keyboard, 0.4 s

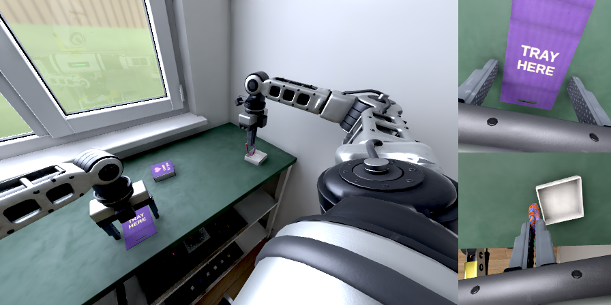R 84 312 497, 0 100 -1, 66 1 76, 5. L -254 408 226, 0 100 0, 80 0 60, 88. Base. Camera 420, 0 59 81, 100 0 0

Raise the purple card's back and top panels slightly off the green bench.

R> d12 f1 w17 q1 x5
